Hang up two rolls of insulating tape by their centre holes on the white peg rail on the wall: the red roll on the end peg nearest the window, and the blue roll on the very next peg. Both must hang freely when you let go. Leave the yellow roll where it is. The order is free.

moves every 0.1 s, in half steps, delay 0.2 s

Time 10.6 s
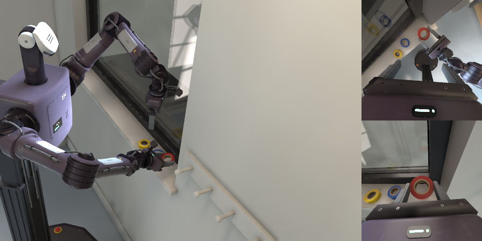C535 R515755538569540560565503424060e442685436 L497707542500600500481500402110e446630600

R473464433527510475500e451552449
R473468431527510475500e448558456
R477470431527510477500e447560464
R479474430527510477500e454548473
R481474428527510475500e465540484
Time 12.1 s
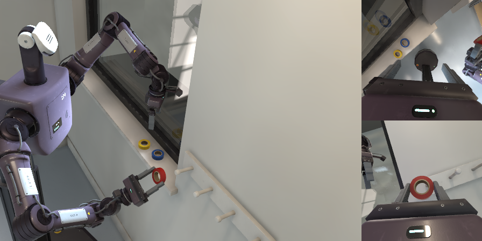C535 R506727482579447532551527418060e411721416 L496707542500600500481500402110e446630600

R507488495507502495500e501516512
R500494500
hold
hold
hold
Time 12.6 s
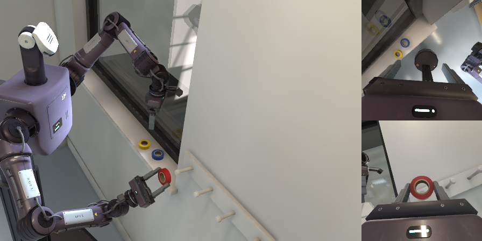C535 R510722477575437523550531419060e410728420 L497707542500600500481500402110e446630600

hold
hold
hold
R498496504
hold
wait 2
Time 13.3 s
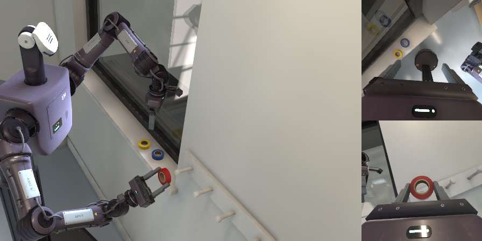C535 R510722478575437523550530419060e411727420 L497707542500600500481500402110e446630600

R509502511e503514514
R520504522e505524527
R529504529e511528533
R533504530e514528538
R535506530
R533504528
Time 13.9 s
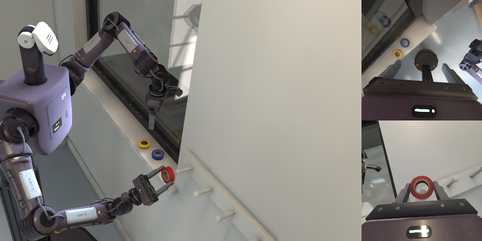C535 R515723481574437523551530419060e412731425 L496707542500600500481500402110e446630600

R534504526
R532506523
R526508521
R522510518
R519512514
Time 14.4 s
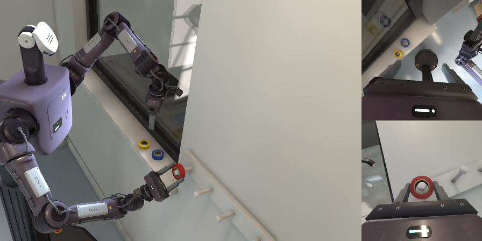C535 R525725488574437523550530419060e418736435 L497707542500600500481500402110e446630600

R513512511500500502525
R505508507
R500502502
hold
hold
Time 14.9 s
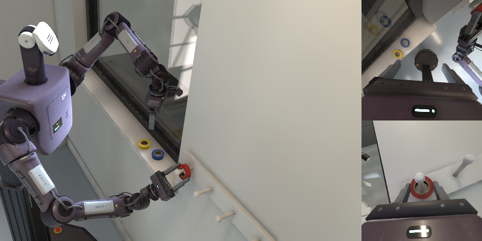C535 R530728492575438523550531419060e421738441 L497707542500600500481500402110e446630600

hold
hold
hold
R496498500
hold
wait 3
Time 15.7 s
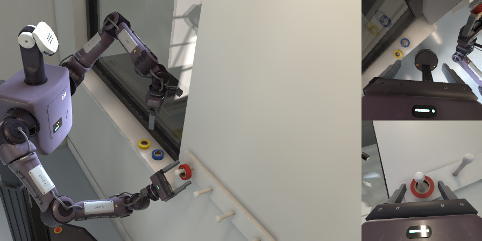C535 R530728492575438523550531419085e420738441 L497707542500600500481500402110e446630600

hold
R496498498
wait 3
R477494488
R454494477500500500497
R439500486496500504500
R431508505493500509500e469486449
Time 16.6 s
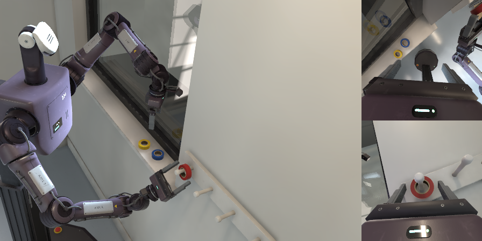C535 R528728491575438523550531419085e419737439 L497707542500600500481500402110e446630600

R435516530488500517500e474482455
R447522551482498522500e480482464
R457528564479498526500e487484474
R463530571479498528500e496486483
R464532573477496530500
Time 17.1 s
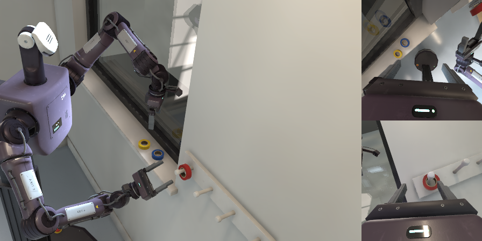C535 R512731495582450528547529416082e410733426 L496707542500600500481500402110e446630600

R468532573477496530500
R470532575477498530500
R472532576477498530500
R476532576477498530500e526502523
R478534576477498530500e533504530
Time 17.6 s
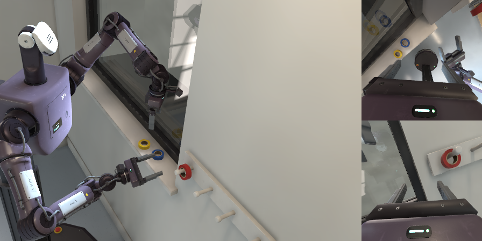C535 R503741514591482537541523412082e410732424 L497707542500600500481500402110e446630600

R478536576479498530500e533508535
R480534574479498530500
R482534577477498532500
R482538577477498532500
R484540575479498530500
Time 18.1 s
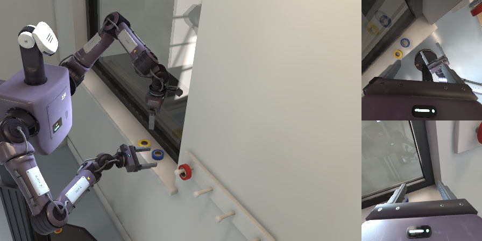C535 R498750535591516539537515408082e418734433 L497707542500600500481500402110e446630600

R487542573477498530500e517522568
R489542571477498532500e508528579
R493544568479498530500
R494542558481498526500
R495532546484498522500
